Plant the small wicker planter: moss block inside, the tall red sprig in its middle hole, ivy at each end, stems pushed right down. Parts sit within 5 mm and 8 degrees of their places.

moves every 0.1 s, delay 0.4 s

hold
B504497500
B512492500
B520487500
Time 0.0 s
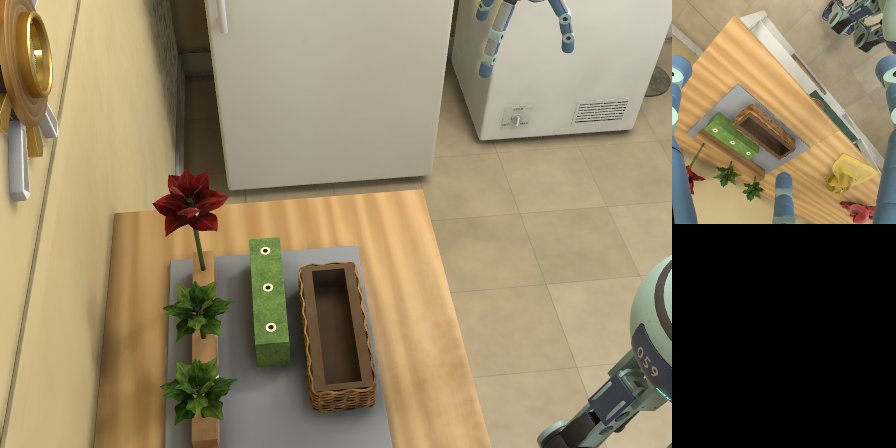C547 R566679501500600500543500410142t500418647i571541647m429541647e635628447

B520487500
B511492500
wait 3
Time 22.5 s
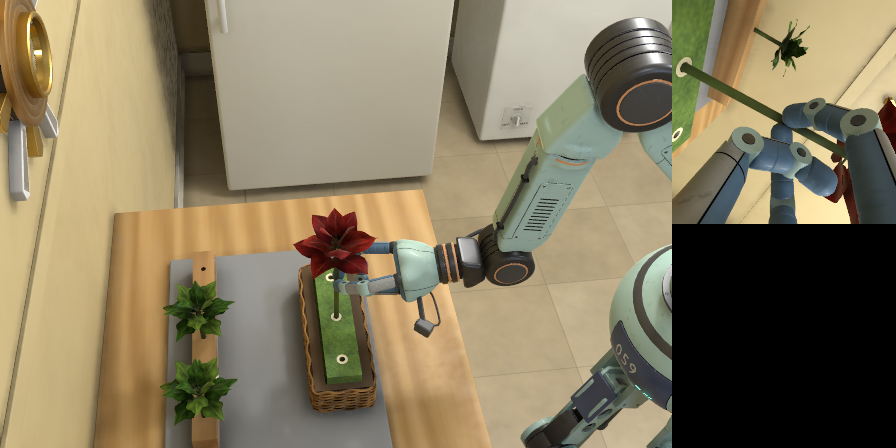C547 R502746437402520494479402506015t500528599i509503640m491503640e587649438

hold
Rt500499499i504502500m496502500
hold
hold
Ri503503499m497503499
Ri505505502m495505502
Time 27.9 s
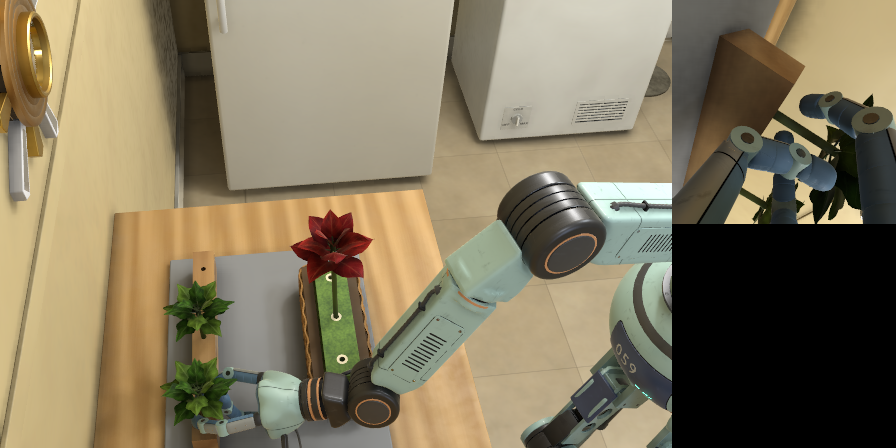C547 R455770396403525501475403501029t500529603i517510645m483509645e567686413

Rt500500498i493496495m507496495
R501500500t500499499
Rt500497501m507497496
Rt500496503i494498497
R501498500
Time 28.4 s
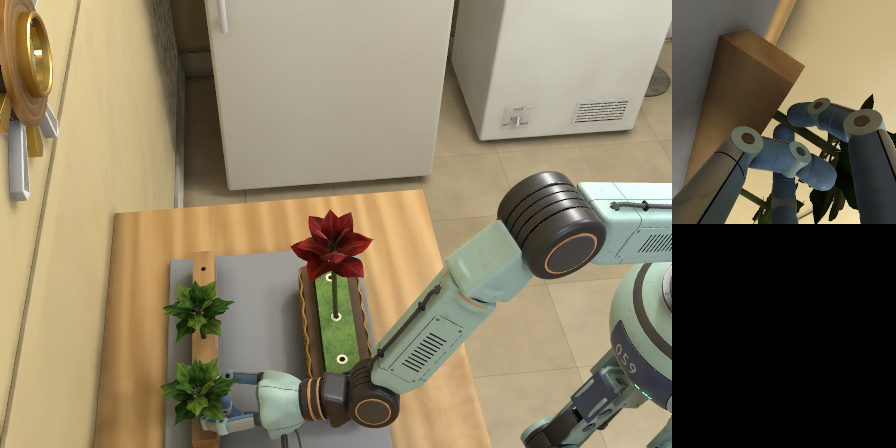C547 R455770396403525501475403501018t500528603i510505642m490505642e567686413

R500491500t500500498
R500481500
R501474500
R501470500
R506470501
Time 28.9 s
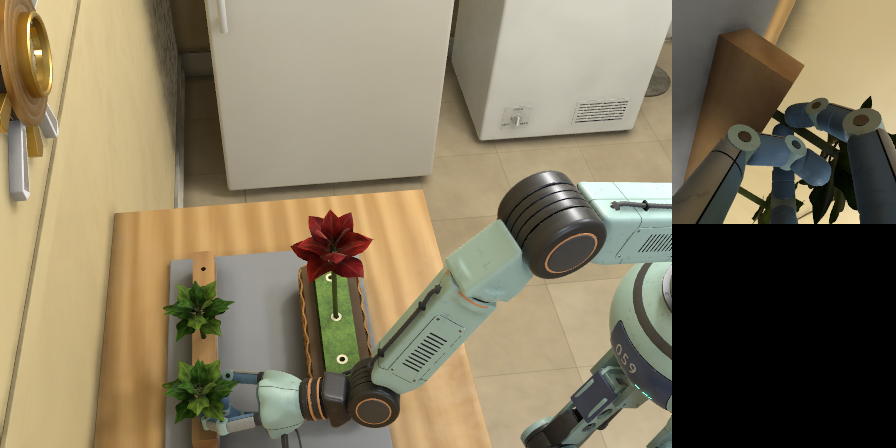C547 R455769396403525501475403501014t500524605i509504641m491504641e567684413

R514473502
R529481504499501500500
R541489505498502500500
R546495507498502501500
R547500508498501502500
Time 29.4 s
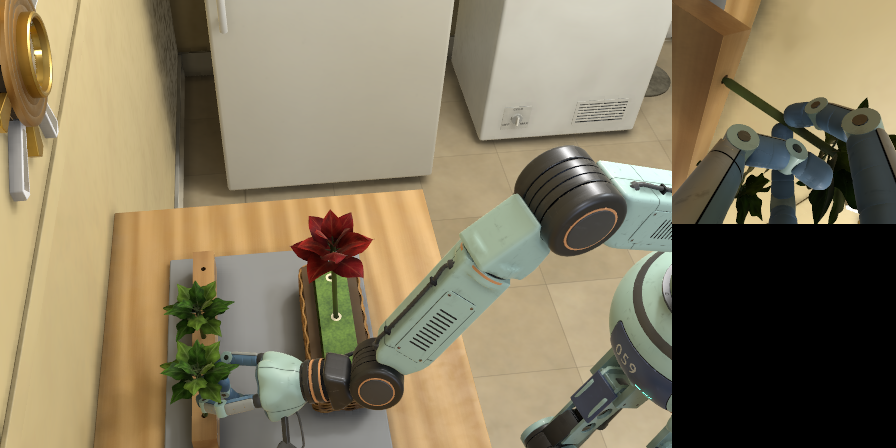C547 R457755397403525501475403501014t500525602i509503641m491504641e573672415

R547503507498500502500
R547503508497500502500
R546503509
R547504509498500501500
R547503510498500501500
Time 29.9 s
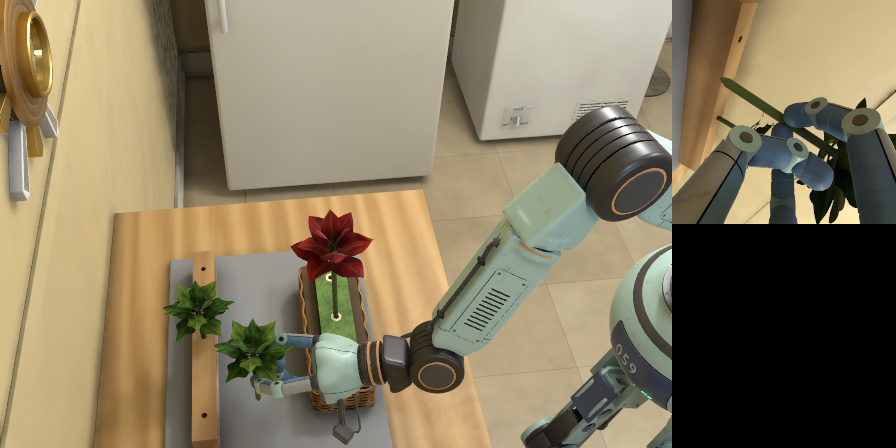C547 R480751400403524502476403505014t500526602i509503641m491503641e582659415

R546503511498500501500
R544504514498499500500
R542506518
R533510525498501500500
R519515531497502500500
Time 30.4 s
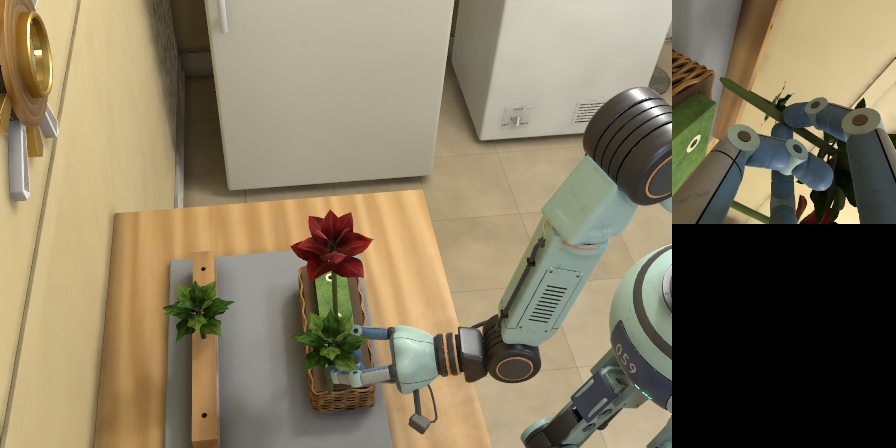C547 R505752405402522500478403509014t500526602i509503641m491503641e588653415

R507516539497502500500
R499514544497503500500
R496510546496503500500
R496505547496503499500
R495500546497503499500
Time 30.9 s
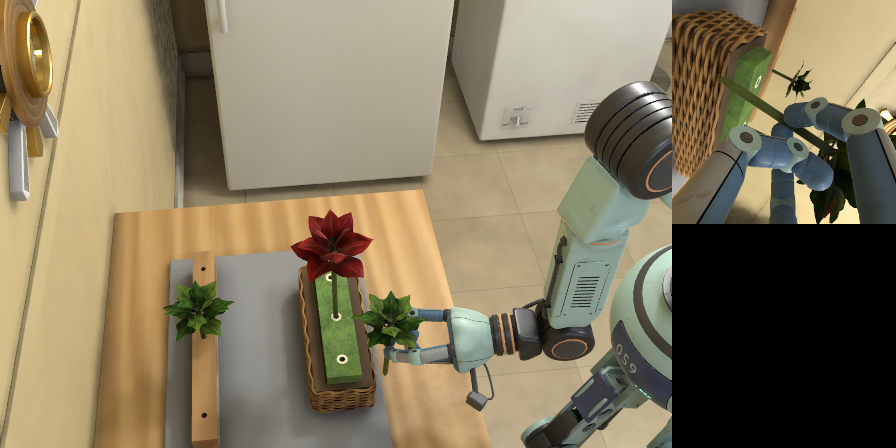C547 R522757418403522500478403513014t500526602i509503640m491503641e583656420

R494495546497502499500
R493491545497502499500
R491486544497501501500
R487482541498500503500
R482480537498499504500
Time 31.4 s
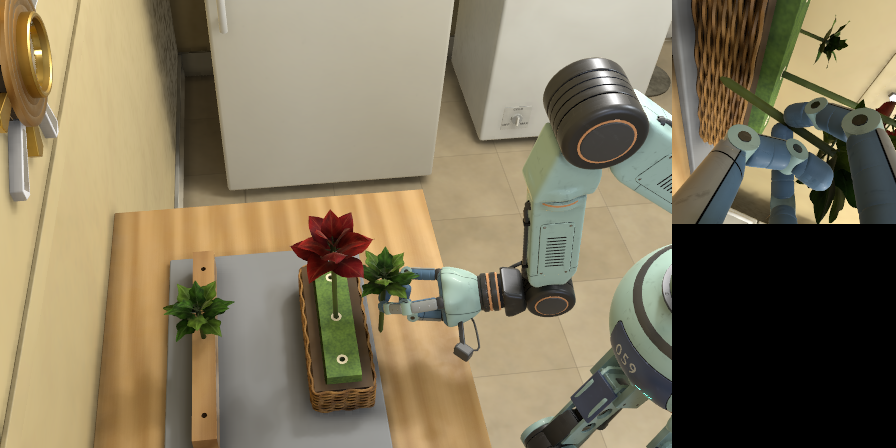C547 R520760444403524503478405520014t500526602i509503640m491503641e578657440

R478483525499498505500
R476488512500497506500
R478496496501497504500
R482501484502497503500
R488503481502498502500
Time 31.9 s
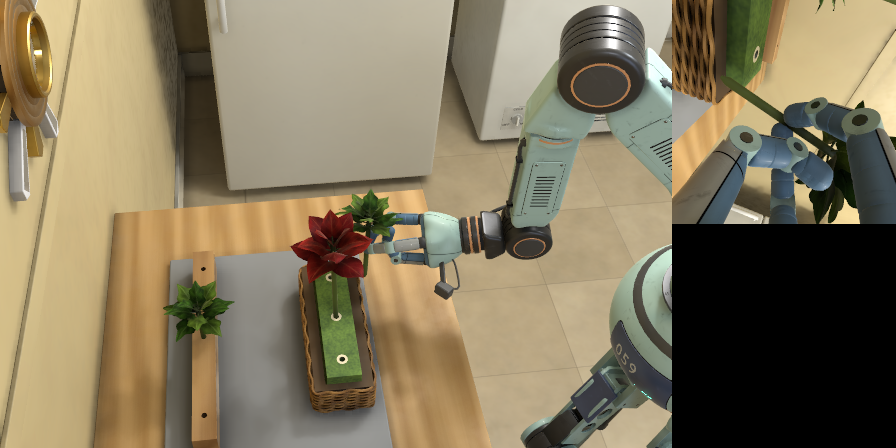C547 R512751466402520502482405525014t500525602i509503640m491503641e584653456

R493502486502499501500
R497500492
hold
R500500500
hold
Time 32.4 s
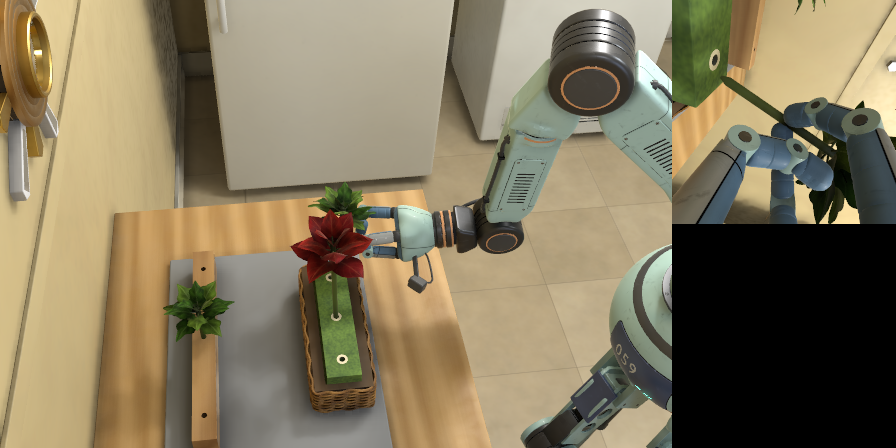C547 R503750462401513497486403522014t500526602i509503640m491503641e580656453

hold
hold
R500501501
R500502502
R500503502
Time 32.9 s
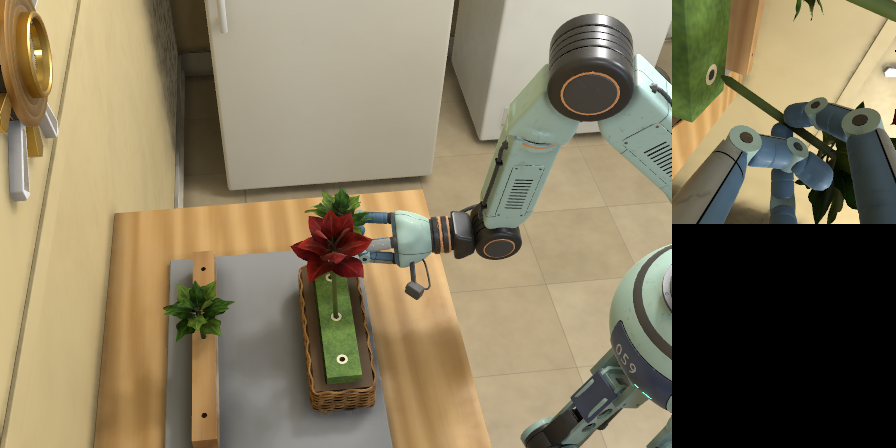C547 R502750460401513497486403521014t500525602i509503640m491503641e580656452

R500505500501500499500
R499507497505500497500
R498507494508500496500
R498504495506500497500
hold
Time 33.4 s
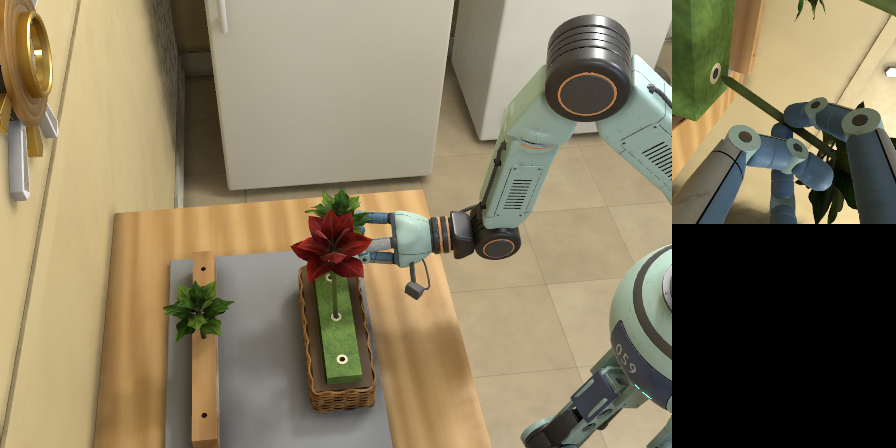C547 R502752461401514497486403520014t500526602i509503640m491503641e579657453

hold
hold
R499504498505497497500
R497508496511495494500
R498512496511496495500
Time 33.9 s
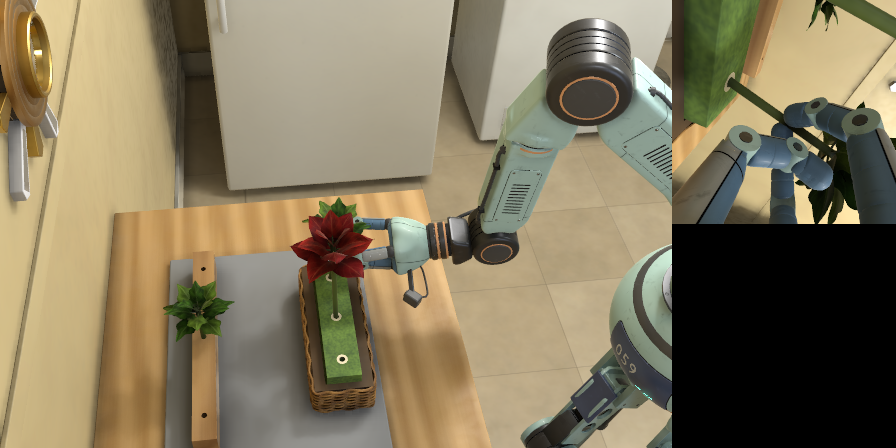C547 R501754459402518499482402513014t500525602i509503641m491503641e580657451

R499515496508497496500
R499516497505498497500
R500515499
R501509500
hold
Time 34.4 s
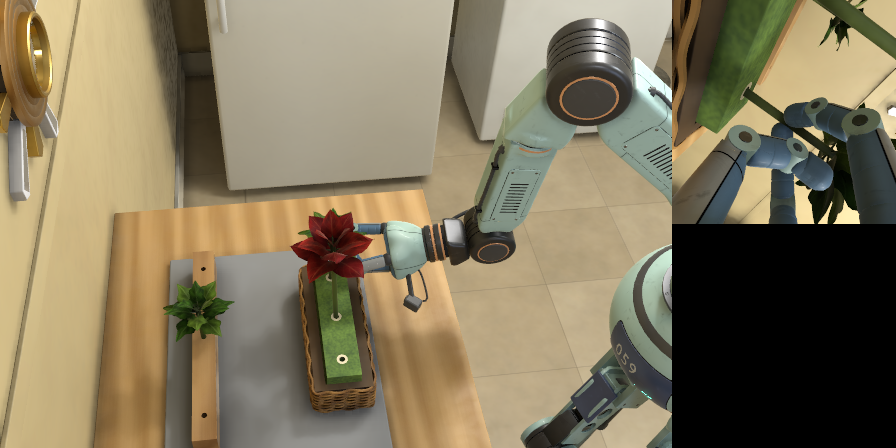C547 R501759457403525496475403497014t500525602i509504641m491503641e579658451

hold
hold
Rt500502495
Ri504502500m496502500
Rt500503494
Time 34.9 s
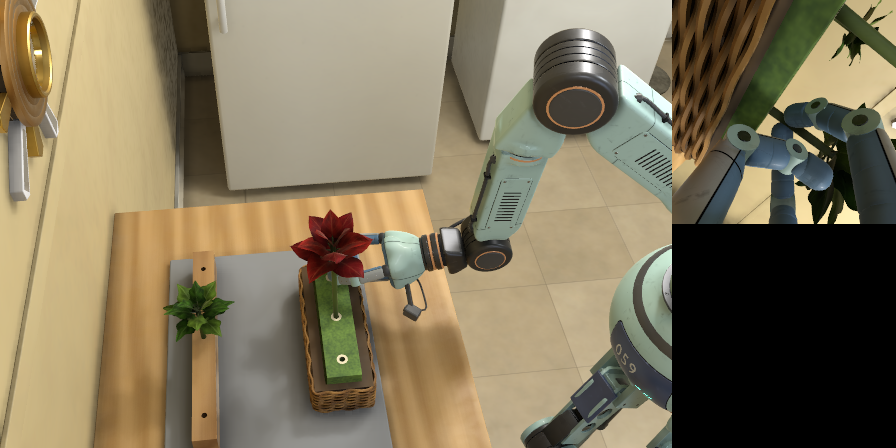C547 R501763457404526496474404495014t500525603i509504641m491503641e576661451

Rt500502494
Ri504502499m496502499
Rt500500499m497502499
Rt500499503i503502499m497502499
Rt500499504i504502499m496502499
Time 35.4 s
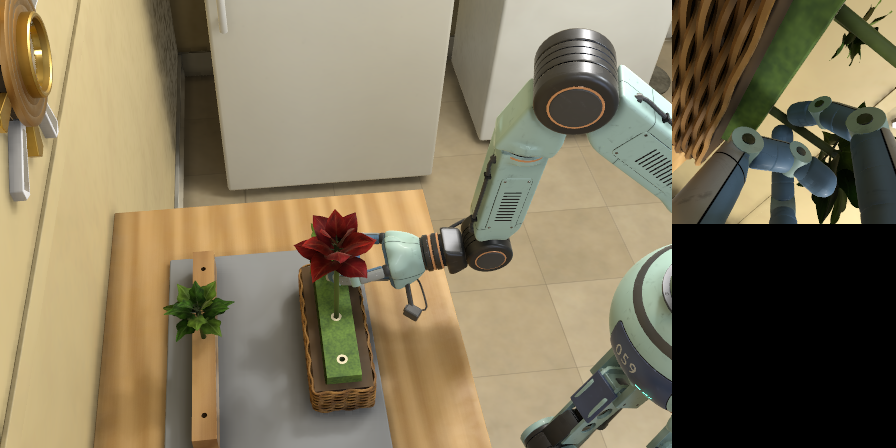C547 R501763457404526496474404495020t500528597i513505641m488505641e576661451

Rt500500504i504503500m496503500
Ri505503501m495503501
Rt500500498i505503501m494503501
Rt500499499i506503501m494503501
Ri505503501m494503501
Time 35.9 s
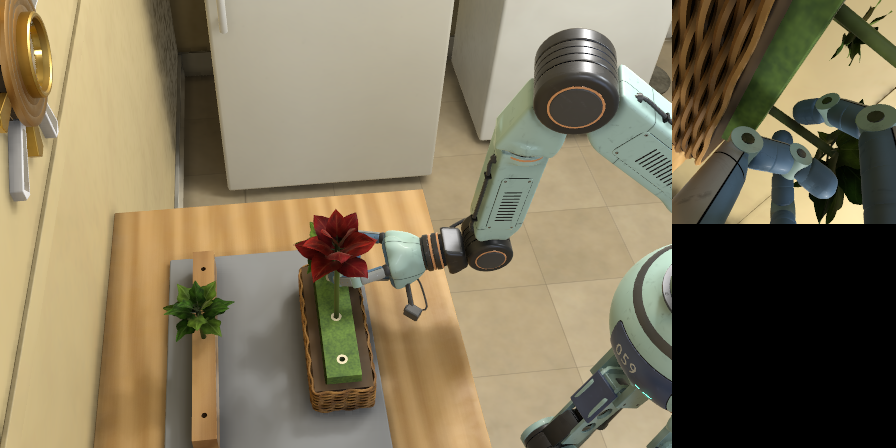C547 R501763457404526496474404495027t500527599i517508639m483508639e576661451

Rt500499499i504503501
Rt500500499
R503500499t500501500i502501500
R510501499500502500500t500501501
R515502496500503500500t500501502i500500501m500501501
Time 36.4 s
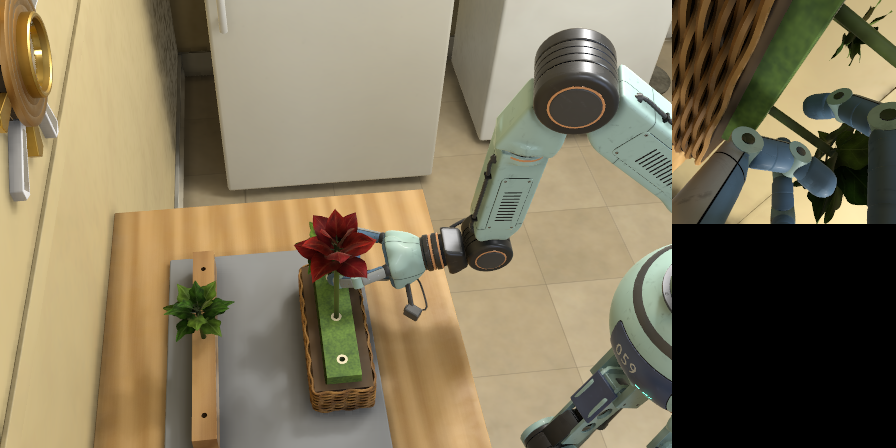C547 R501763457404526496474404495038t500526598i524512641m476512641e576661451

R516502492499504500500i497499501m503499501
R513501483499505500500t500500502i496499501m504499501
R512501471500506500500t500500503i496499501m504499501
R510499461500508499500t500501503i496499501m504499501
R505496454500510499500i497498501m503499501
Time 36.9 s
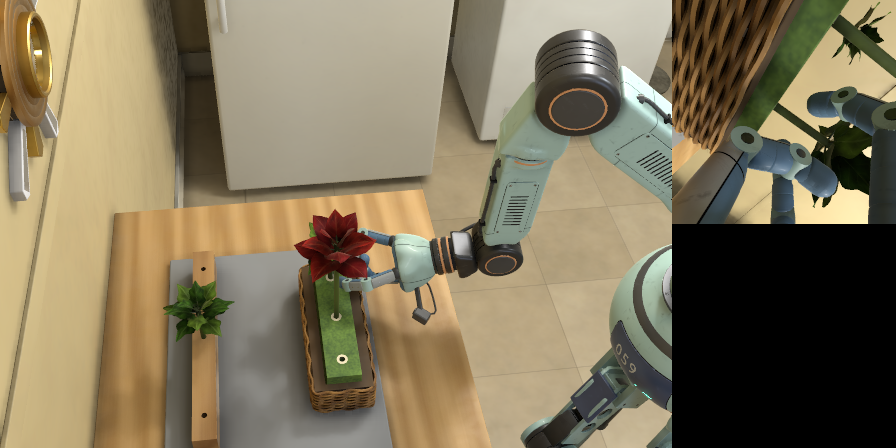C547 R506763455404526499474404497040t500528599i525513642m475513642e576660449

R498492453500511500500i498499501m502499501
R490489457500511500500i499500501m500500501
R479488464500511500500i500500502m499501502
R466489471500512500500i501501502
R457493478499513499500m499501502
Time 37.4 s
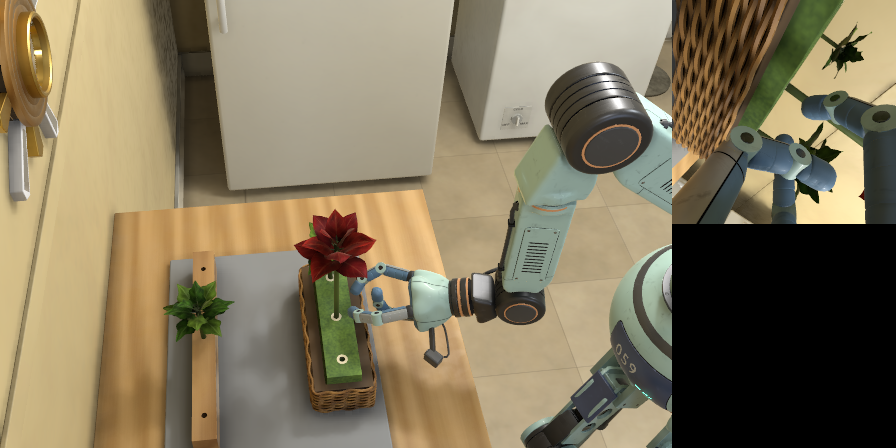C547 R510762435405527514473404502034t500529602i520512643m480511643e580658426

R452497484497512499500i502501502m498501502
R449501490497511499500
R448505494496511498500
R450511498496510498500
R455517502498508499500
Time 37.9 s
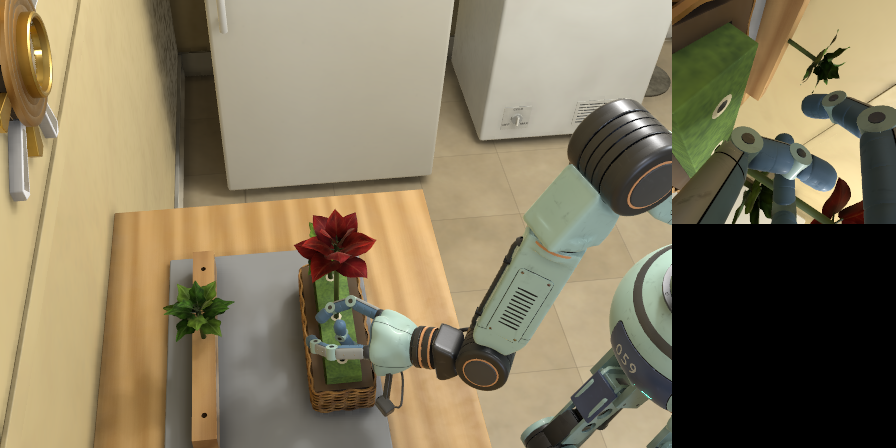C547 R491757420411528535474404509037t500529602i521513645m478513646e582661413

R465519506499505501500
R477515507500503501500
R488509507
hold
hold
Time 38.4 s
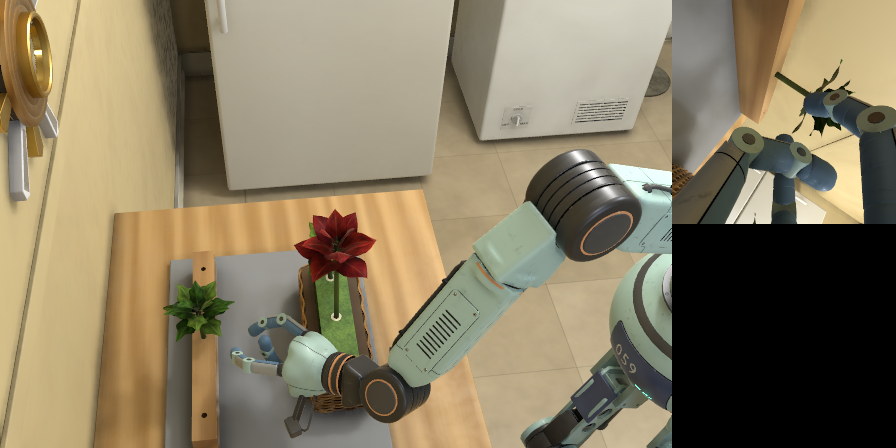C547 R466764419418532548474405519038t500529602i523513647m477513647e571678411

hold
hold
R493505506501500501500
R486510511502500502500
R481510515503500502500
R478507518503499502500
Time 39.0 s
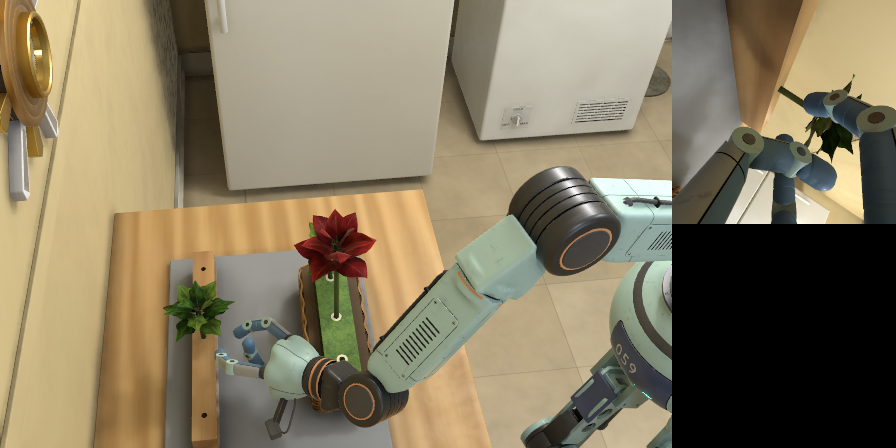C547 R464766420419531549475405519038t500529602i523513647m477513647e569681411

R480504517502499502500
R484502513502499501500
R490500508
R495500503
hold
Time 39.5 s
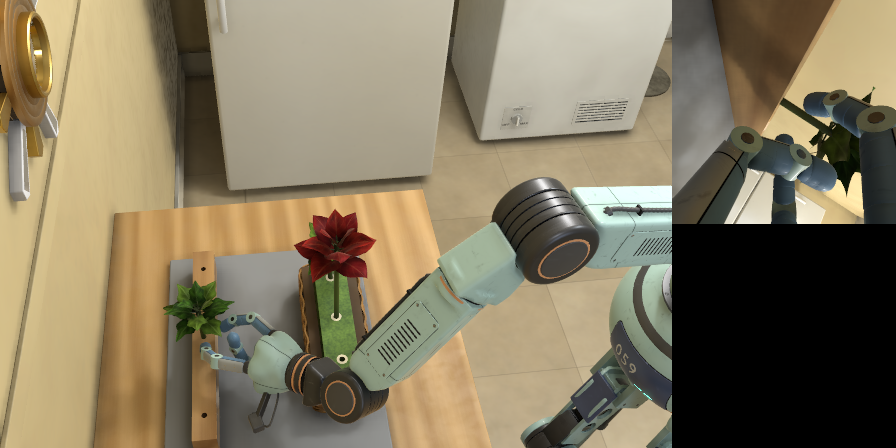C547 R455770427417527550478404515038t500529602i523513647m477513647e564691415

R500500501
hold
hold
Ri496498501m504498501
Ri492495497m508495497
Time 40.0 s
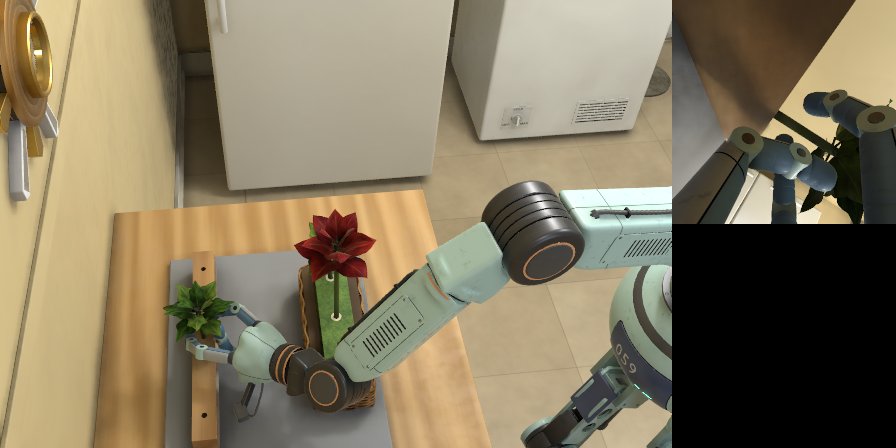C547 R451770430417526549478403513038t500529602i523513647m477513647e563693417

hold
Ri492495497m508495497
Ri492496496m508496496
Ri492496496m508496496
Ri492496496m508496496
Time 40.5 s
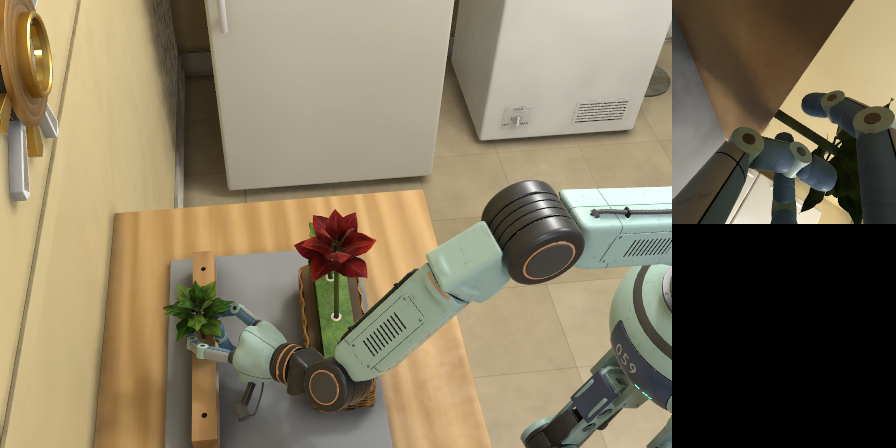C547 R451770431417526549478403513031t500529602i518510646m482510646e563693417

Ri493496495m507496495
Ri493496495m507496495
hold
Rt500499499i494498497m506498497
hold
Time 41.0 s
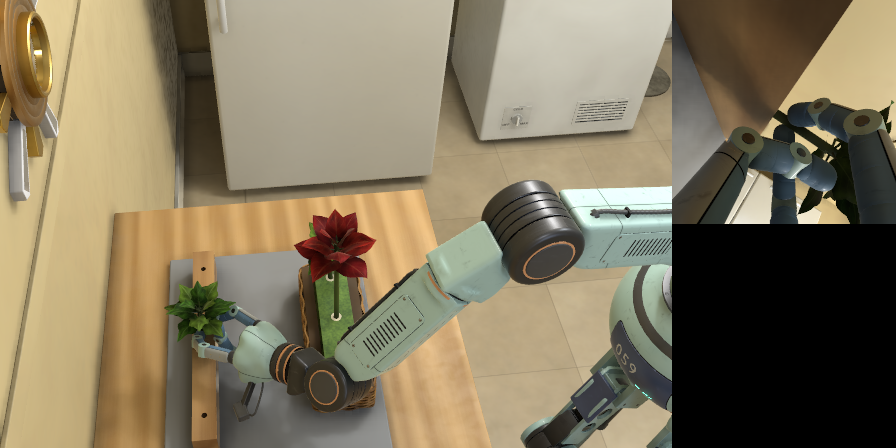C547 R451770431417526549478403513018t500529602i510505642m490505642e563693417

R500499500t500499500
R500491500
R500481500
R500474500
R501471499
R505470496
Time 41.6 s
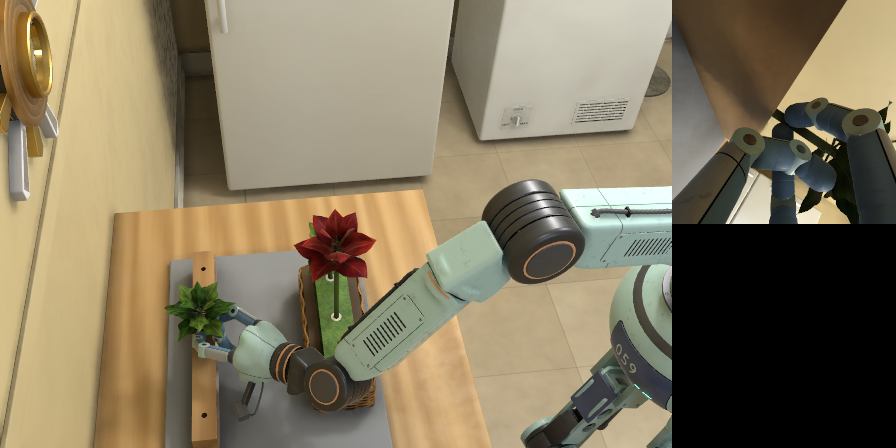C547 R451769431417526549478403513016t500528602i510504641m491504640e563692417

R511472491501500501500
R521479482503499501500
R530486473503499501500
R534492470503500502500
R536496469504500502500
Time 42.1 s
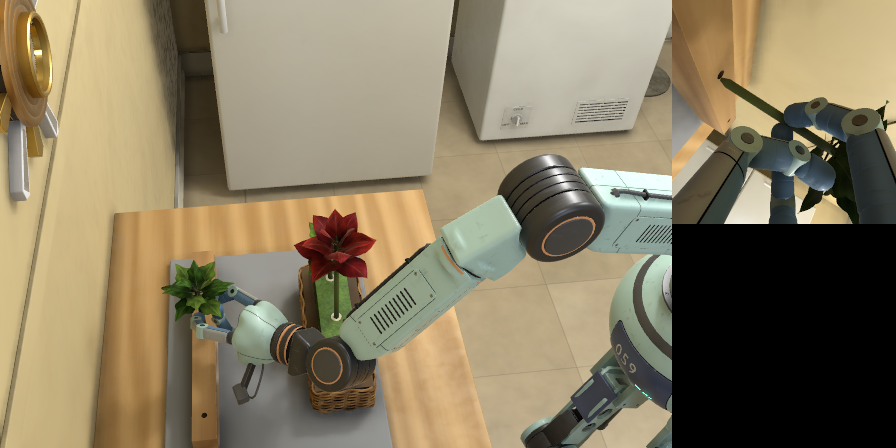C547 R453753429417525549479403513015t500528602i509504641m491503640e568680417

R535498470504499502500
R535498470504499502500
R537499470504500502500
R537499471504500502500
R538499472504500502500
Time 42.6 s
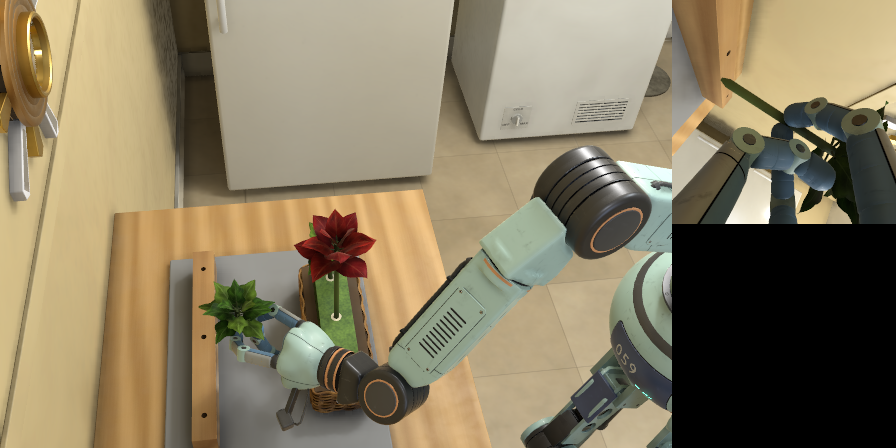C547 R471749413415519549481402506015t500528602i509503641m491503640e577671408

R538500476504501501500
R537501488503501501500
R534502503501501501500
R526503520499502501500
R518503532498502500500
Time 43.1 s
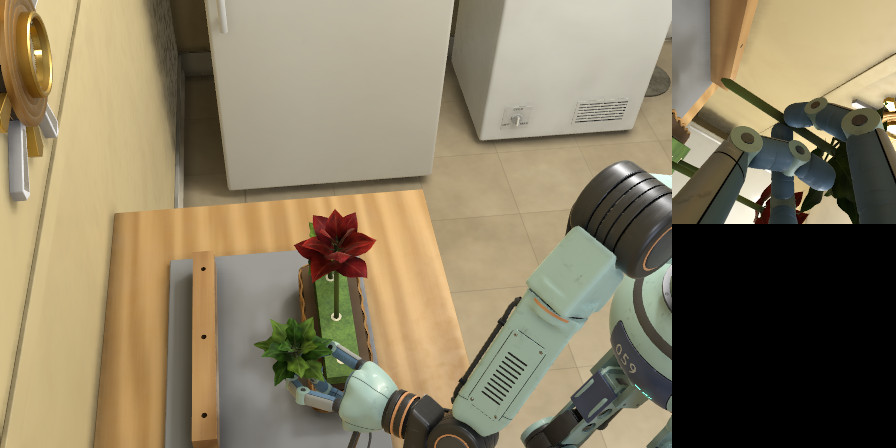C547 R492748398414513549484401498015t500528602i509503641m491503640e585668398

R510503532498502500500
R505502526
R503502521499501499500
R502501515498501499500
R501501508499501500500
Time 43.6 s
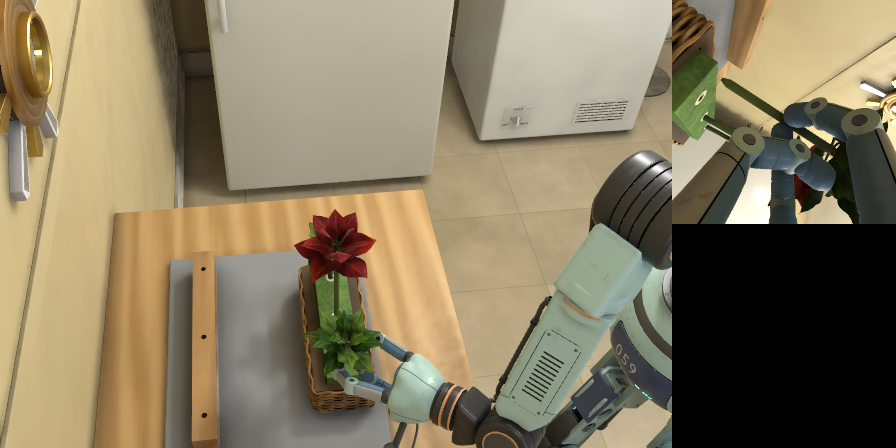C547 R505749408415512551486401500015t500528602i509503641m491503640e588662400

hold
hold
R500500500
hold
hold
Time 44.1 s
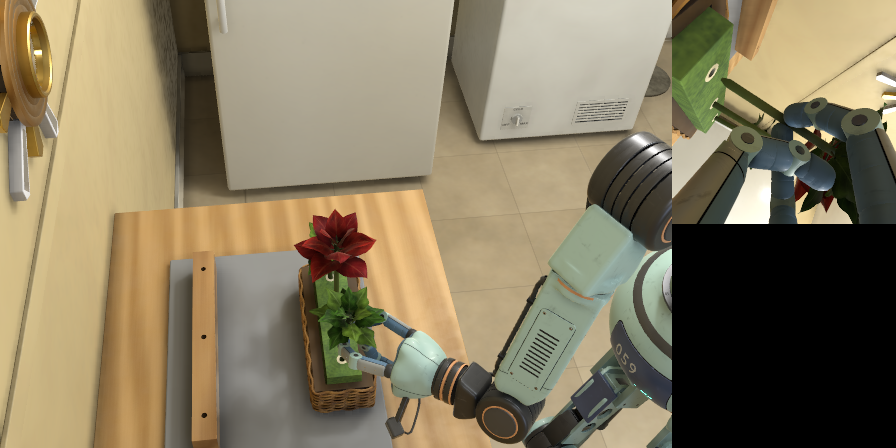C547 R506750415415514552485401502015t500528602i509503641m491503640e587661403

R501500499
R502501498
R502503498
R500505499
R499507501498500499500
R498507503496500497500
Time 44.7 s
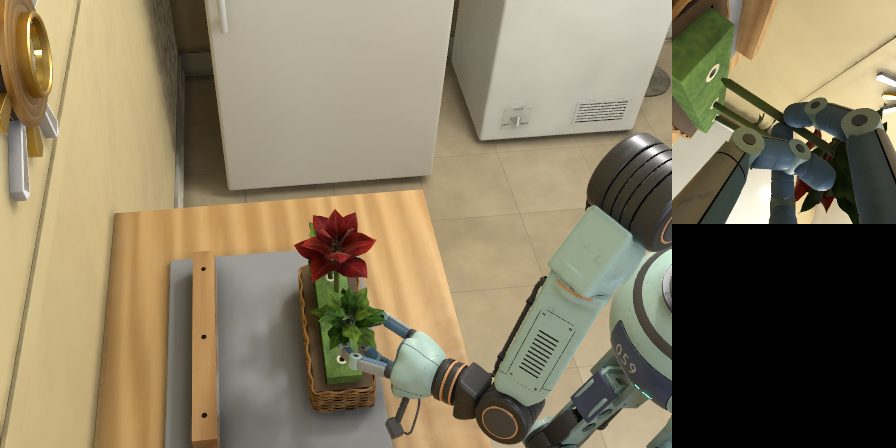C547 R506750415415514552485401502015t500528602i509503641m491503640e587661403

R499504502496500498500
R500501501498500499500
hold
hold
R499504502497500498500
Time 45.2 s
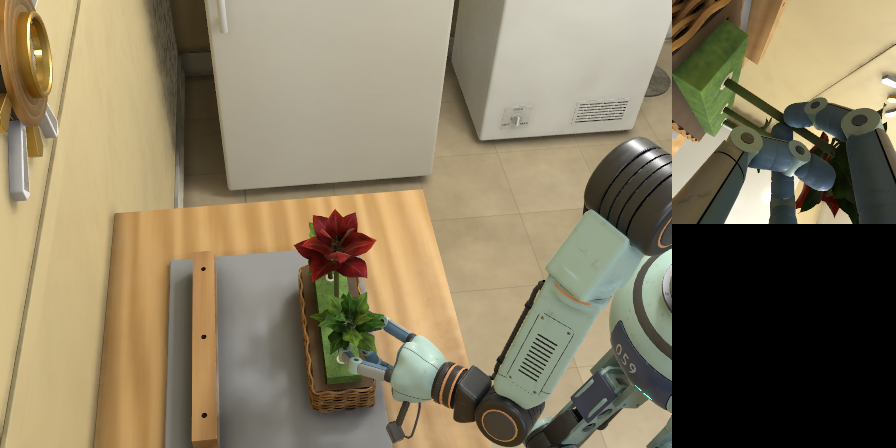C547 R506753415416517551483402505015t500527602i509503641m491503640e587661403

R498509503495500497500
R499513503495500497500
R499516501496500497500
R500516500497500498500
R500514500
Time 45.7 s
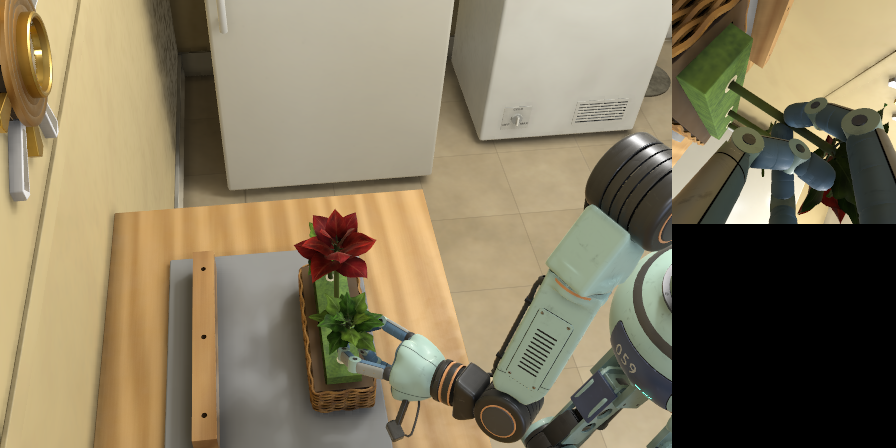C547 R506755415416521550481402509015t500527602i509503641m491503640e587661404

R500509500
hold
hold
hold
Rt500499500i504502500m496502500
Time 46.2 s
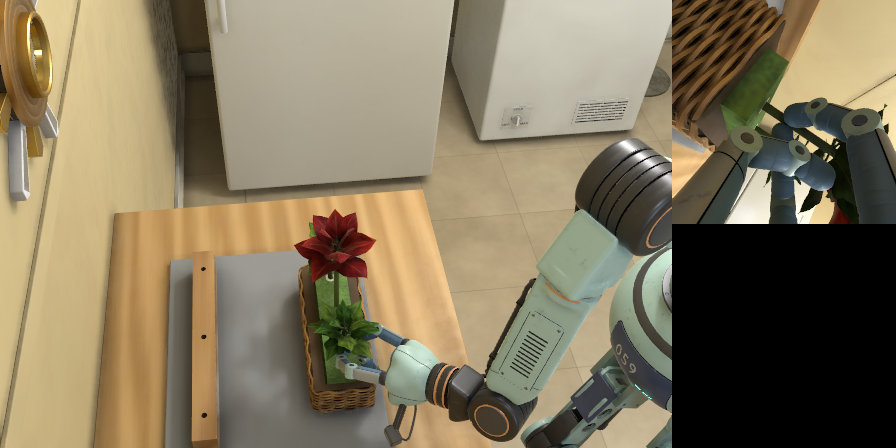C547 R505763416417527549477404514015t500527603i509504641m491503640e584665403

Rt500498501
Rt500498500
Rt500500497i503502499m497502499
Rt500501496i505504501m495504501
Rt500502497i507505503m493505503
Rt500502500i507506504m493505504
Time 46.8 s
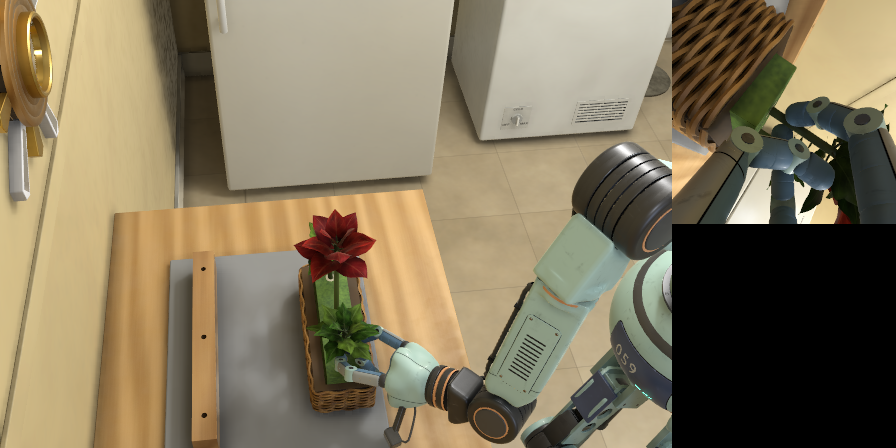C547 R505763416417527549477404514018t500526603i512505641m489505640e584665403

Rt500501500i507505503m493505503
Rt500499498i508505503m492505503
Rt500499499i508505502m492505502
Rt500499499i507504502m493504502
Rt500500499m495503502
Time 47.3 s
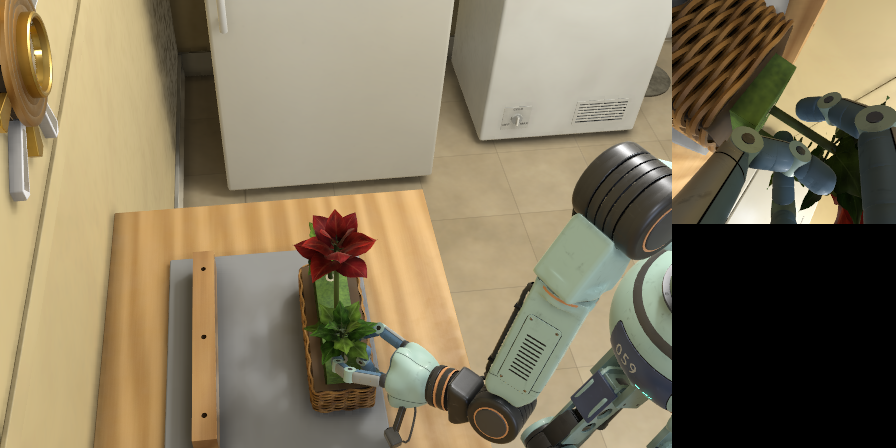C547 R505763416417527549477404514032t500528600i520511643m481510643e584665403

R501500499
R507500495
R513501490499500499500t500500501
R518501485499500498500
R522500481499500498500t500501502
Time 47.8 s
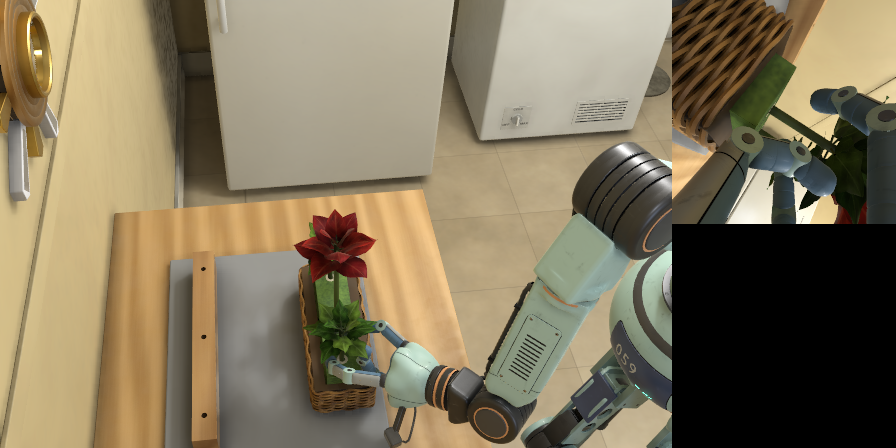C547 R505763416417527549477404514046t500527598i529516646m471516646e584665403

R526497473499500498500t500501502
R530493466498500496500t500501503
R529490465497500496500t500501503
R525488467498500496500
R517491475498501497500
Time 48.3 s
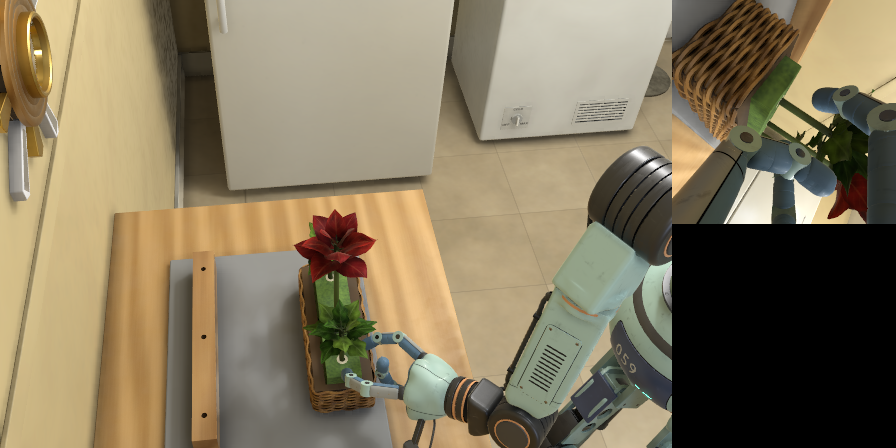C547 R515763408418530548475404516047t500527599i529517646m471517647e590662397

R510494484499501498500
R504497493
R501499498500500499500
hold
hold
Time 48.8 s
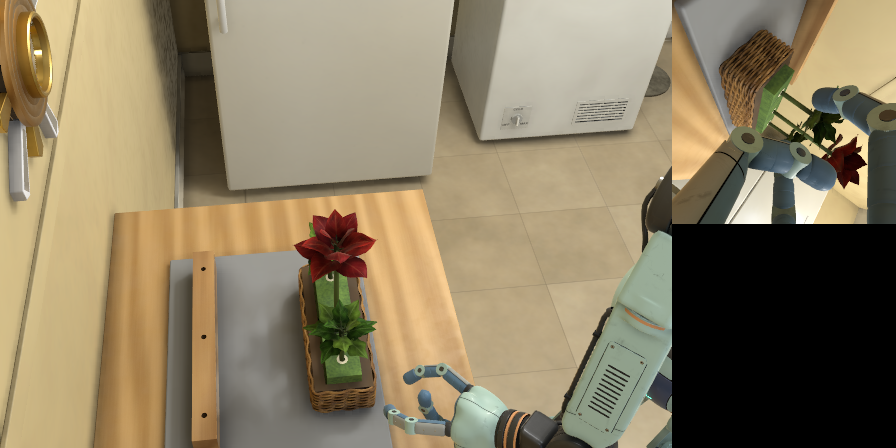C547 R528758392420536547469407519048t500529603i529517646m471517647e601656393

hold
hold
hold
hold
hold
hold
